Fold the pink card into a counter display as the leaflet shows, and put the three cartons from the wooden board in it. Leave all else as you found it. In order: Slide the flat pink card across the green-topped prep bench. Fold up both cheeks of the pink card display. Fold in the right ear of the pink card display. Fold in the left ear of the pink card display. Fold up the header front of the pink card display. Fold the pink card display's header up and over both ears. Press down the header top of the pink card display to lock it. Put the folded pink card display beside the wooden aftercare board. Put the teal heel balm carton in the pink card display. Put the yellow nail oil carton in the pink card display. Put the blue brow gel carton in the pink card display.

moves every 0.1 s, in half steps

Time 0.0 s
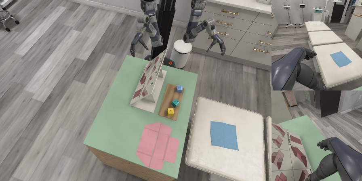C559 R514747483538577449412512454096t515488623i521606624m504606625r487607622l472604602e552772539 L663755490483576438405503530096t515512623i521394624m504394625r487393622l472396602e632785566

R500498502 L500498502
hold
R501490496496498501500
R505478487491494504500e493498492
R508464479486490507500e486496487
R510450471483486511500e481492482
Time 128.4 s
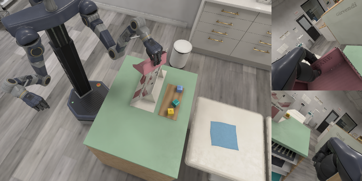C559 R366749367538591482581458460000t521544581i518548625m506543574r490541566l477539560e331769440 L530696412523593471443536574002t514461624i523445625m506445625r490457555l478458551e471723464

B459560477
B459560476
B459560476
B458560476
B458560476
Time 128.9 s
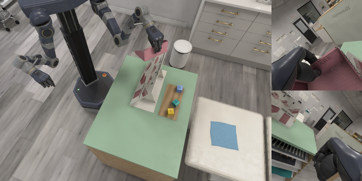C559 R365749407536591478577458453000t521544581i518548625m506543574r490541566l477539560e337769483 L533696437520593469450536579002t514461624i523445625m506445625r490457555l478458551e479723494

B459559476
B460558477
B461556478
B462555478
B464553479
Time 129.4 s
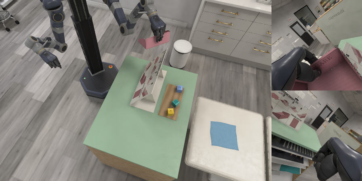C559 R368748450534591475572458445000t521544581i518548625m506543574r490541566l477539560e346769523 L538696463517593468458536583002t514461624i523445625m506445625r490457555l478458551e489723522

L498498502 B465551480
B466548481
B468546482
B471543483
B473540484
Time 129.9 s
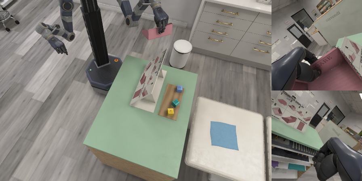C559 R373748481532591472568458440000t521544581i518548625m506543574r490541566l477539560e357769556 L544695482514593466464537586002t514461624i523445625m506445625r490457555l478458551e499723544

B474536485
B477532487
B480528489
B482525490
B485521491
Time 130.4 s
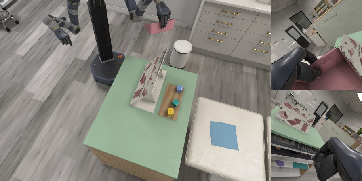C559 R378748502531591471565458437000t521544581i518548625m506543574r490541566l477539560e365769577 L548696494513593466469536588002t514461624i523445625m506445625r490457555l478458551e506723559

B488517493
B491513495
B494509497
hold
B500502498
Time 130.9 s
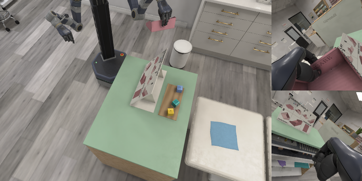C559 R380748509530591470564458436000t521544581i518548625m506543574r490541566l477539560e368769585 L551696499512593465470537588002t514461624i523445625m506445625r490457555l478458551e509723564

B502506495
B504514491
B507521486
L513502507500500502500 B509527481
L509502504 B511533478
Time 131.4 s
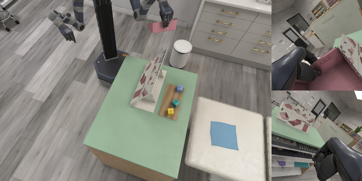C559 R383748512529591469561458433000t521544581i518548625m506543574r490541566l477539560e375769588 L553695494510593465474536589002t514461624i523445625m506445625r490457555l478458551e516723561

B513538474
B515543470
B517548466
B519553463
B520556461
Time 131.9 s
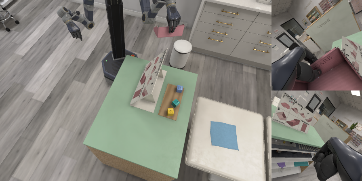C559 R396749519525591466553458426000t521544581i518548625m506543574r490541566l477539560e397769595 L562695480506593464485536592002t514461624i523445625m506445625r490457555l478458551e533723551

B521559458
B522562456
B523565455
B524566454
B525567454
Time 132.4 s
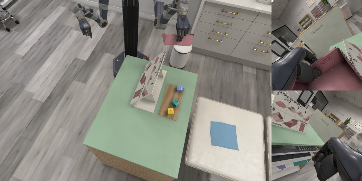C559 R415748526519591462539458418000t521544581i518548625m506543574r490541566l477539560e429769601 L573695460500593464501536593001t514461624i523445625m506445625r490457555l478458551e556723535

B525567454
B524566454
B523564454
B522563456
B522560458
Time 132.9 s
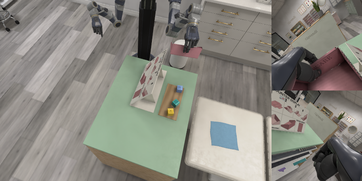C559 R437748529512591459524458413000t521544581i518548625m506543574r490541566l477539560e463769601 L580696436493593464517536592001t514461624i523445625m506445625r490457555l478458551e576723513

B521557460
B519554463
B517550466
B516544469
B514539472
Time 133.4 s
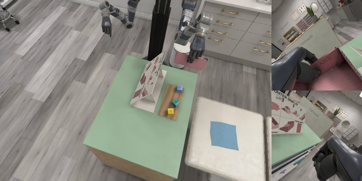C559 R454748529506591458512458410000t521544581i518548625m506543574r490541566l477539560e490769596 L583696417488593466530536588001t514461624i523445625m506445625r490457555l478458551e589723494

B511534476
B509528480
B507522485
B505515490
B503509494
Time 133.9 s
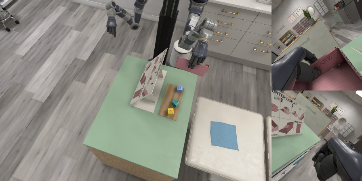C559 R462748528503591458506458410000t521544581i518548625m506543574r490541566l477539560e503769593 L583696407486593467536536586001t514461624i523445625m506445625r490457555l478458551e595723484

hold
hold
hold
hold
hold
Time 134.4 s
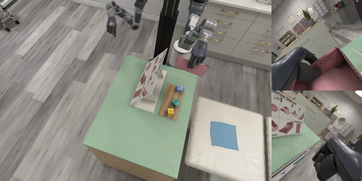C559 R462749528503591458505458410000t521544581i518548625m506543574r490541566l477539560e503769593 L582695407486593467536536586001t514461624i523445625m506445625r490457555l478458551e595723483

hold
L505506505
L503514513t500482493
L506526522
L510540529502500498500
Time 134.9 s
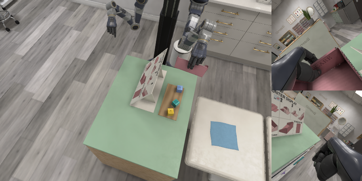C559 R462749528503591458505458410000t521544581i518548625m506543574r490541566l477539560e503769593 L583699409486593466536536586002t514461624i523445625m506445625r490457555l478458551e595727485

L516566542
L519588555502500498500
L522598562502500498500
L521598564505502497500
L521598564
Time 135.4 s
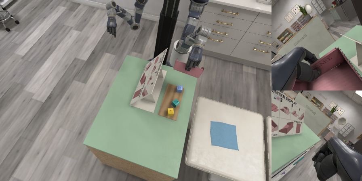C559 R462748528503591458505458410000t521544581i518548625m506543574r490541566l477539560e503769593 L588723424488594469537534587002t514461624i523445625m506445625r490457555l478458551e598748499

L522598562
L522598562505500497500
L521598564
L522600562504500499500
L520600559504500499500
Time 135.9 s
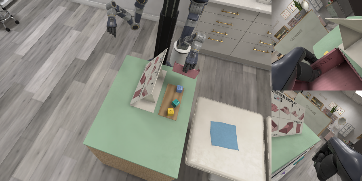C559 R462749528503591458505458410000t521544581i518548625m506543574r490541566l477539560e503769593 L593747439489595471538531587001t514461624i523445625m506445625r490457555l478458551e607767527

L518598551505500497500
L514594540505500497500
L509582526505502495500
L505572515508502493500
L502568509510500492500
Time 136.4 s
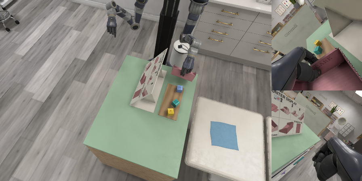C559 R462748528503591458505458410000t521544581i518548625m506543574r490541566l477539560e503769593 L596773450493597475539525588001t514461624i523445625m506445625r490457555l478458551e617771550

L501566504510500492500
L502558502508502493500
L502550502507502495500
L502538502
L502526500t501486495i499507497m500508496
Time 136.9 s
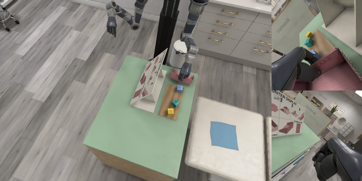C559 R462749528503591458505458410000t521544581i518548625m506543574r490541566l477539560e503769593 L596790451498599484541516590001t514461624i523445625m506445625r490457555l478458551e619771553

L502512502t500495499i500502499m500503499
L501502504t500501500i500499500m500499500
L503498507t500502500i500498500m500498500
L503496507t500503500i500497500m500497500
Lt500504500i500496500m500496500
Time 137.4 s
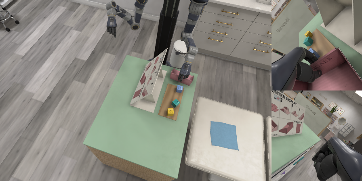C559 R462749528503591458505458410000t521544581i518548625m506543574r490541566l477539560e503769593 L597791452498599483541516590006t514463625i523443625m506442625r490457555l478458551e620771555

Lt501513499i500488500m500488500r500502504l501502504
Lt501511500m500490500l500501503
L502498500r500502507l501502506
Lr500500504
L502496500t500502500i500498500m500498500r500500503l500501502
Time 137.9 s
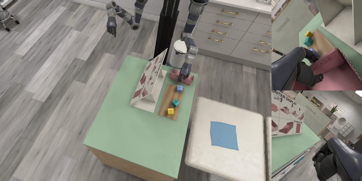C559 R462749528503591458505458410000t521544581i518548625m506543574r490541566l477539560e503769593 L597791452498599483541516590030t514475625i523431625m506431625r490459562l478460556e619771555

L502482502r500500502l500500502
L502464502t501503500i500497500m500497500r500500502
L500436498t501504500i500496500m500496500r500500502l501501502
L499418487500502502500r500500502l501500501
L489436455497512504500t500505500i500495500m500495500l501500501
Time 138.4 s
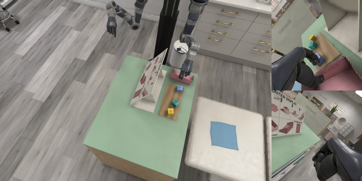C559 R462748528503591458505458410000t521544581i518548625m506543574r490541566l477539560e503769593 L596778451497599483542517589038t515479624i523427625m506427625r490459565l479461559e616771547

L478468420494526507500r500501501
L473490403492532511500t500506500i500495500m500494500l500500501
L474502399491530512500t500503500i500497500m500497500e468472408
L474508399492530511500t500506500i500495500m500495500
L472508398492530511500t500503500i500497500m500498500
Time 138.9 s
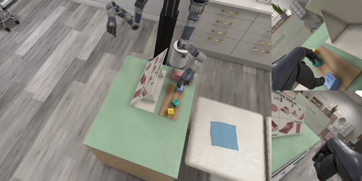C559 R462749528503591458505458410000t521544581i518548625m506543574r490541566l477539560e503769593 L590775428485597480560525576049t515485624i523421625m506421625r490460566l479461560e607765521

L474508399492530511500t500506500i500494500m500494500
L473508403490530510500t500503500i500497500m500497500
L478508418492524511500t500505500i500495500m500495500
L484506438494518507500
L490504461495512505500t500503500m500497500
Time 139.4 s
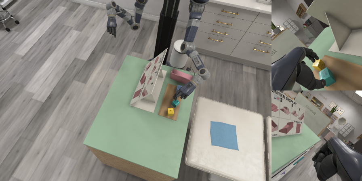C559 R462749528503591458505458410000t521544581i518548625m506543574r490541566l477539560e504769593 L582777402471594480575535556062t515491625i523415625m506415625r490460566l478461560e609749497

L494502480495506503500
hold
hold
hold
L500518502500492500500
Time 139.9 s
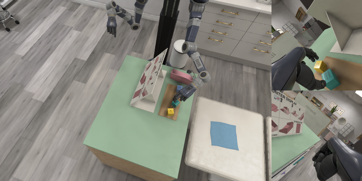C559 R462748528503591458505458410000t521544581i518548625m506543574r490541566l477539560e504769593 L581777397469593479577538552065t515493625i523413625m506413625r490460566l478461560e609746494

L500540502500488500500
L499552504500492500500
L502552502500496500500
L502550502
L502542502
